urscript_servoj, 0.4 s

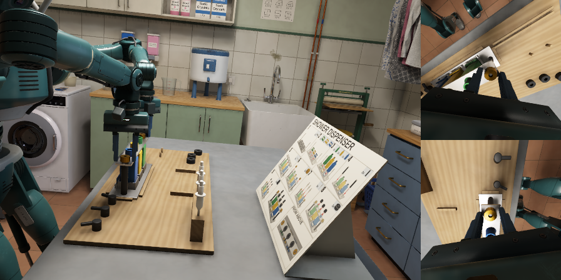R joints 108 36 -112 112 -80 75 150, 409 -126 129, 0 0 -100, -98 -22 0, 35. L joints 104 35 -106 111 -82 78 -151, 412 116 130, 0 0 -100, 69 72 0, 36. Torso joints 421. Base. Camera 590 -981 426, 5 96 -26, 99 -2 10
servoj([1.8929, 0.6274, -1.9505, 1.9591, -1.3942, 1.3081, 2.6111]) # right
rq_move(173) # right
servoj([1.8189, 0.6140, -1.8582, 1.9368, -1.4341, 1.3659, -2.6272]) # left
rq_move(173) # left
set_torso([0.421])
set_base([0.000, 0.000, 0.0000])

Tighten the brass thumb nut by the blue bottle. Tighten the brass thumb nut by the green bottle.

servoj([1.8567, 0.6406, -1.9082, 1.9609, -1.4191, 1.3382, 1.7660]) # right
servoj([1.8420, 0.6056, -1.8862, 1.9361, -1.4195, 1.3486, -1.7735]) # left
